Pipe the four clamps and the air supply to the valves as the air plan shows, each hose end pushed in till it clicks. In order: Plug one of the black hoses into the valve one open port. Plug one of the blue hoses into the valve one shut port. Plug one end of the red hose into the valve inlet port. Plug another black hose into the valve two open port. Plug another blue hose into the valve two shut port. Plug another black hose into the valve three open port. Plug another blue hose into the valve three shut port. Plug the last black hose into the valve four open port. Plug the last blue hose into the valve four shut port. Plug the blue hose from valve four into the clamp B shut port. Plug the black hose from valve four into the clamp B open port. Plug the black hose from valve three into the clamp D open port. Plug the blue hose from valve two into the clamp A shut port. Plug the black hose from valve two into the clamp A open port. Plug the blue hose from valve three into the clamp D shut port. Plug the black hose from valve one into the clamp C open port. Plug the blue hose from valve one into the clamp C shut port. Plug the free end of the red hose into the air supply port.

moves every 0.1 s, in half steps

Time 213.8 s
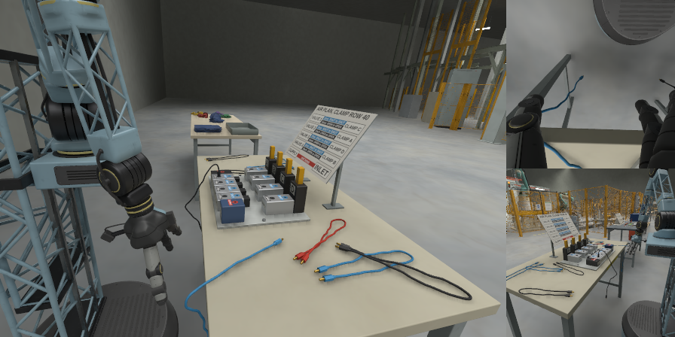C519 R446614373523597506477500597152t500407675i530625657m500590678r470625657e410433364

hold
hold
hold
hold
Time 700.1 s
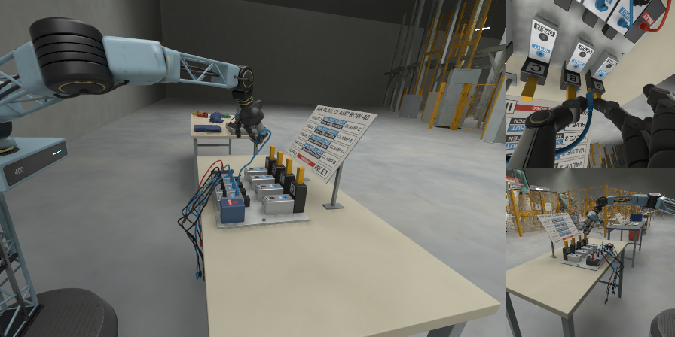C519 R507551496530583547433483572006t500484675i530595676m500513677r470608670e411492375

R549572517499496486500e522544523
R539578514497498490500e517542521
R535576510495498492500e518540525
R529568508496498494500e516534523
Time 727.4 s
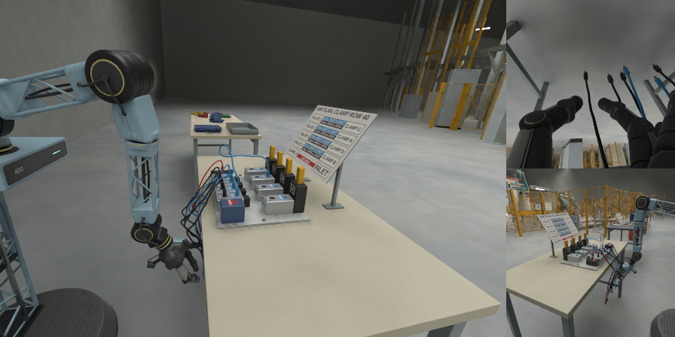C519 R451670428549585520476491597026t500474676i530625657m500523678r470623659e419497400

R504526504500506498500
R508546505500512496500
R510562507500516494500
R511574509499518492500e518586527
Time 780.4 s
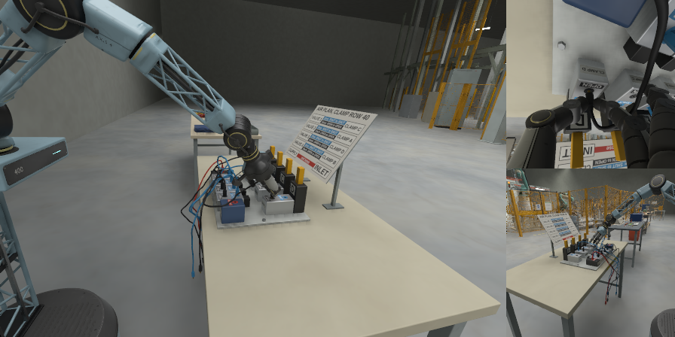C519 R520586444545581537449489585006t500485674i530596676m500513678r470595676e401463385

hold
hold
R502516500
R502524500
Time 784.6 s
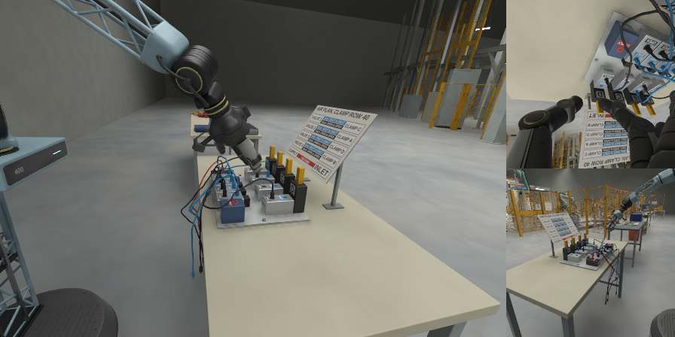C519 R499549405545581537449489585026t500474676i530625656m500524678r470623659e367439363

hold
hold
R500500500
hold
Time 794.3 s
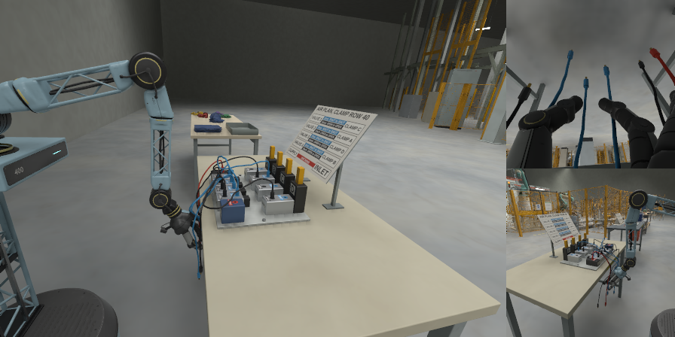C519 R447665469552585513489491599026t500474676i530625656m500524678r470631650e408491463

Rr500504493
Rr500504493
Rr500504493
Rr500504493
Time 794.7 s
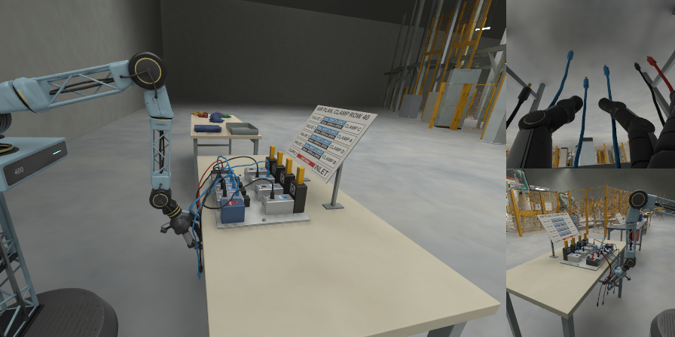C519 R447665469552585513489491599026t500474676i530625656m500524678r470631650e408491463

Rr500504493
R502506502500502500500r500504493
R504520502502506498500r500504493
R504538504502514498500r500504493
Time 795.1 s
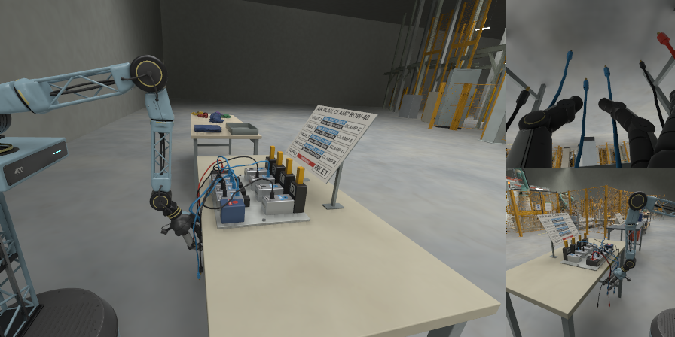C519 R448668469553584512493491599026t500474676i530625656m500524678r470631650e408493464

R508560505504522496500r500501498
R514568505504524496500r500496504
R520562503504520496500r500495505
R528544500504514496500r500497503
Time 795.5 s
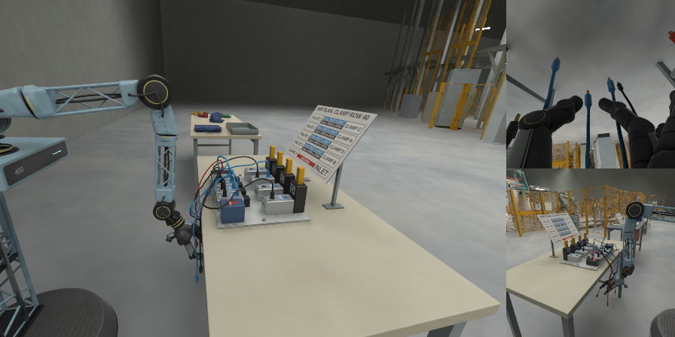C519 R452681470556582506508488599026t500474676i530625656m500524678r470624658e410507469

R534526498
R534512496500502500500r500502498
R526504494
R516502497
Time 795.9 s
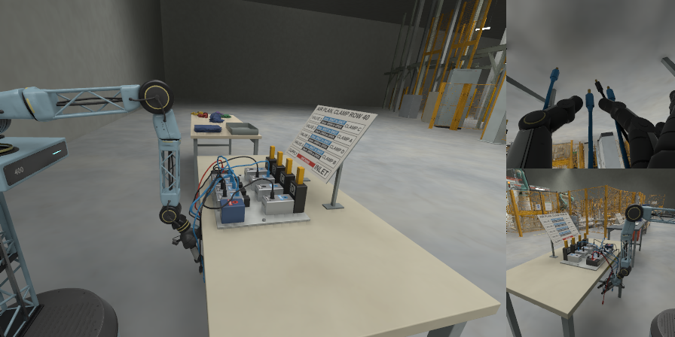C519 R458684469557582505510487599026t500474676i530625656m500524678r470623659e411512468

hold
hold
R500498500
hold
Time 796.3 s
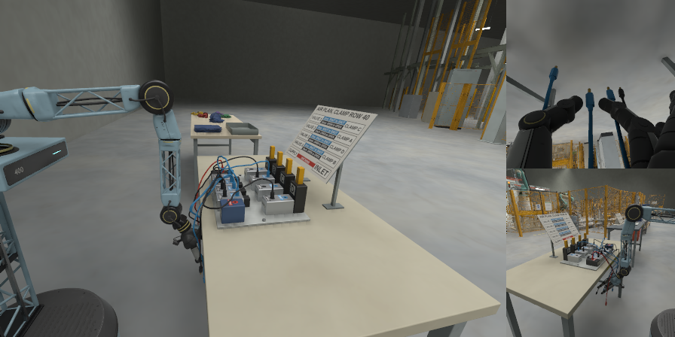C519 R459684469557582505510487599026t500474676i530625656m500524678r470623659e411512468

hold
hold
hold
hold
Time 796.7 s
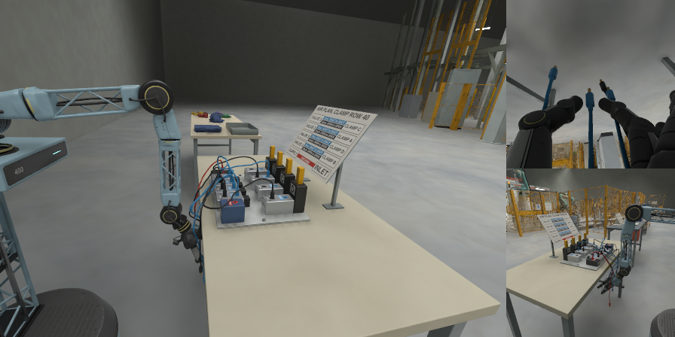C519 R459684469557582505510487599026t500474676i530625656m500524678r470623659e411512468

hold
hold
hold
hold
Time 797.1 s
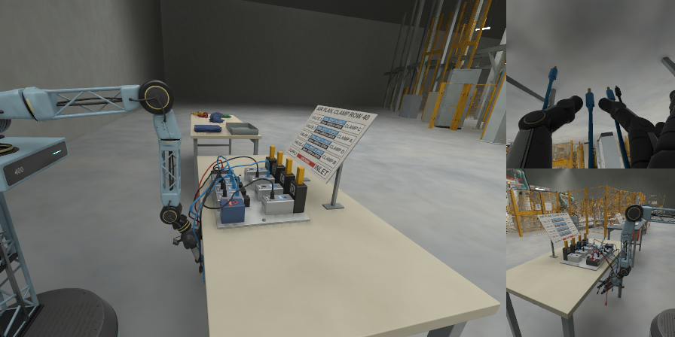C519 R459684469557582505510487599026t500474676i530625656m500524678r470623659e411512468

hold
hold
hold
hold
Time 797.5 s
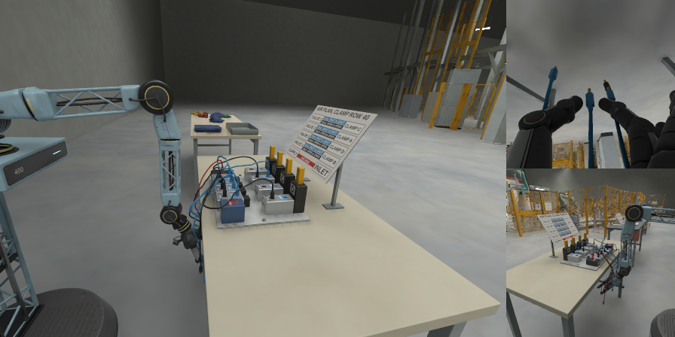C519 R459684469557582505510487599026t500474676i530625656m500524678r470623659e411512468

hold
hold
hold
hold
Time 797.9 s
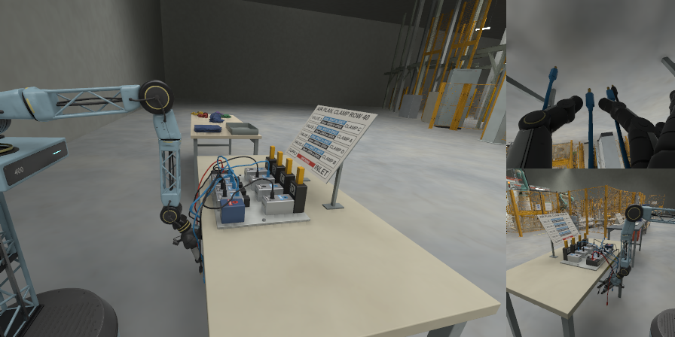C519 R459684469557582505510487599026t500474676i530625656m500524678r470623659e411512468

hold
hold
hold
hold
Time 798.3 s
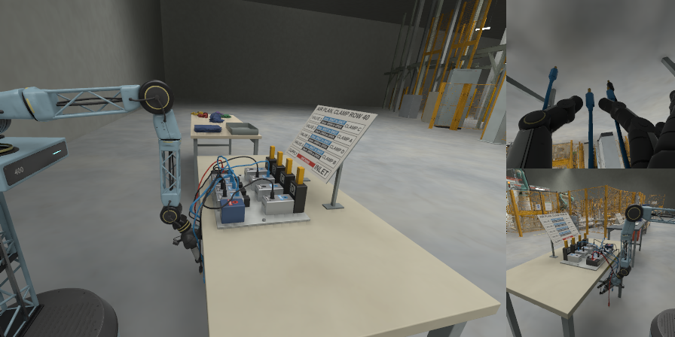C519 R459684469557582505510487599026t500474676i530625656m500524678r470623659e411512468

hold
hold
hold
hold
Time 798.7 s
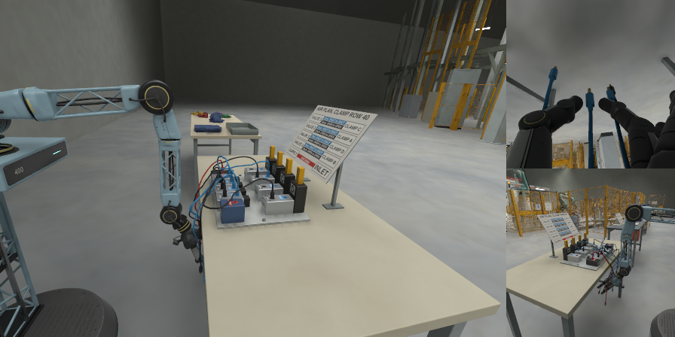C519 R459684469557582505510487599026t500474676i530625656m500524678r470623659e411512468

hold
hold
R500498500t500503500m500498500r500502498
R498496500t500505500m500495500
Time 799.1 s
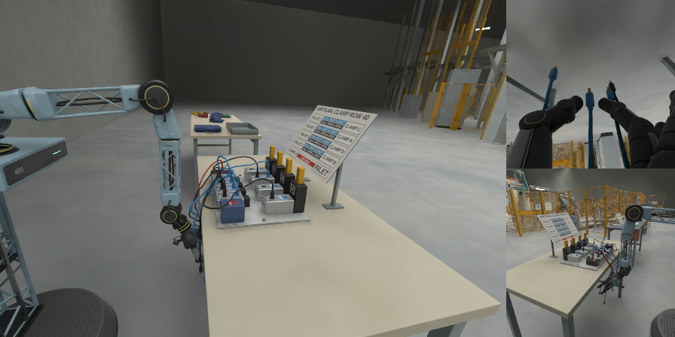C519 R459684469557582505510487599025t500475676i530625656m500523678r470622659e411512468

hold
Rt500505500m500495500
Rt500505500m500495500
Rt500505500m500495500
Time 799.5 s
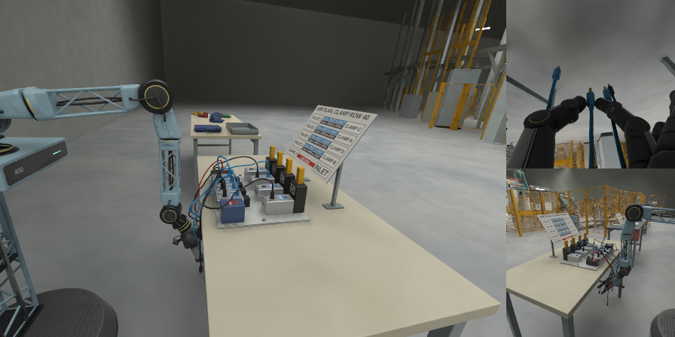C519 R458683469557582505510487599012t500481676i530625656m500517678r470622660e411511468

Rt500505500m500495500
Rt500505498i500499501m500492497
Rt500518492i500496504m500472487r500499500
Rt500529485i500493505m500457474r500496503
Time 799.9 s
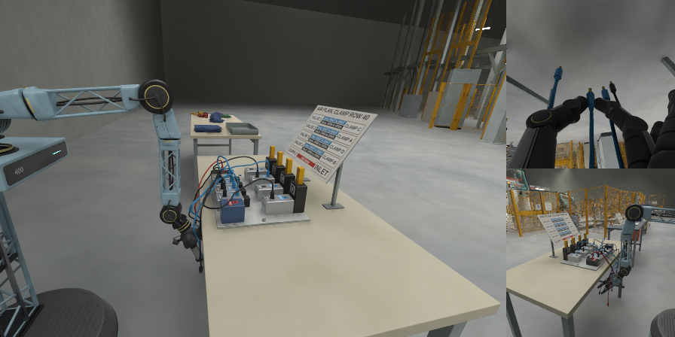C519 R458683469557582505510487599007t500484675i530623658m500514678r470619662e411511468

Rt500532482i500492506m500453469r500493505
Ri500492506r500494504
Ri500492505r500497502
Ri500492505r500499500
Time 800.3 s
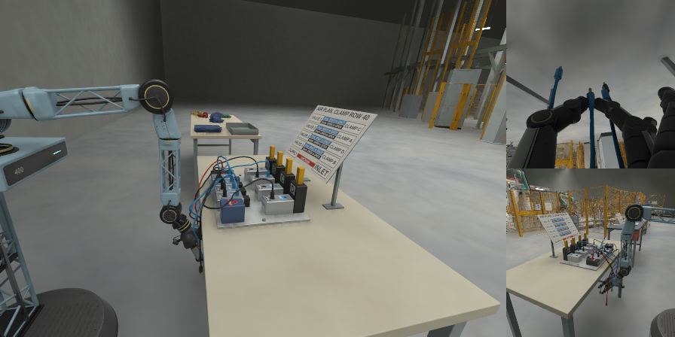C519 R458683469557582505510487599006t500485675i530612666m500514678r470606671e411511468

Ri500492505
hold
Ri500494504r500504497
Ri500494504
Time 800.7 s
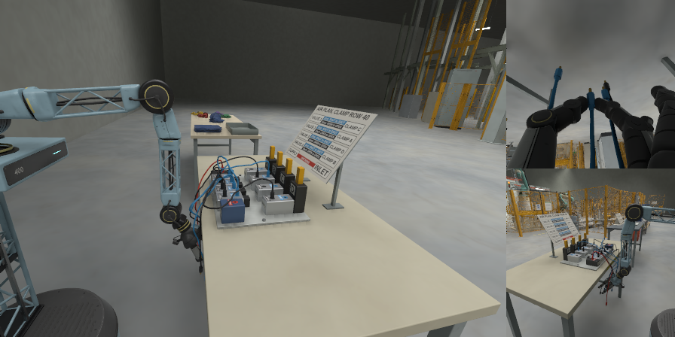C519 R458683469557582505510487599006t500485675i530604671m500514678r470602674e411511468

Ri500494504
Ri500493504
Ri500493504
hold
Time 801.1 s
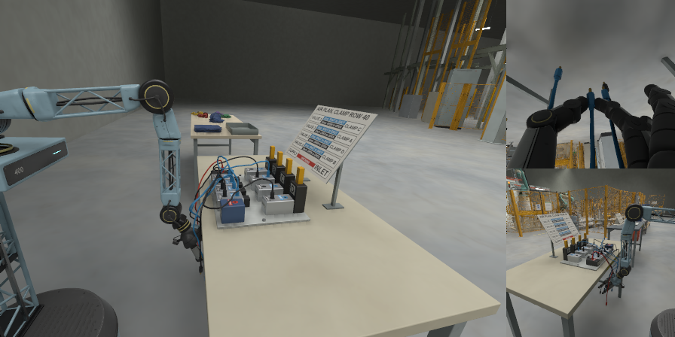C519 R458683469557582505510487599006t500485675i530596676m500514678r470602674e411511468

hold
hold
hold
hold
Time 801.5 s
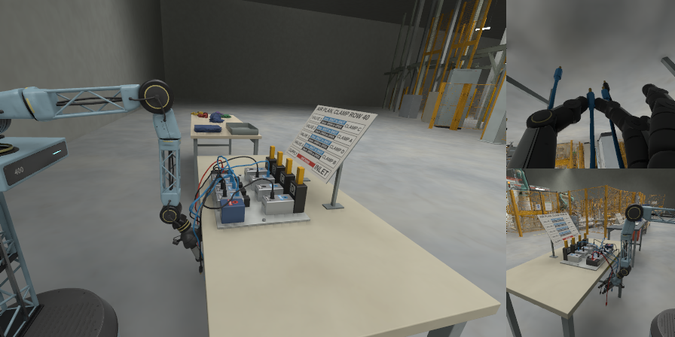C519 R458683469557582505510487599006t500485675i530595677m500514678r470602674e411511468

hold
hold
hold
R490498497
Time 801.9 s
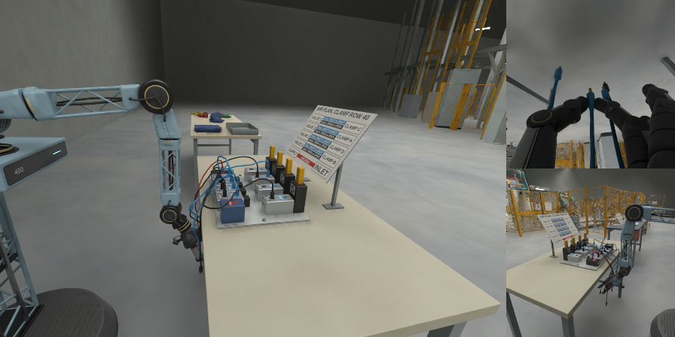C519 R458683469557582505510487599006t500485675i530595677m500514678r470602674e411511468

R478494493e500494498
R459490491e500490496
R443486486e500486496
R429482483
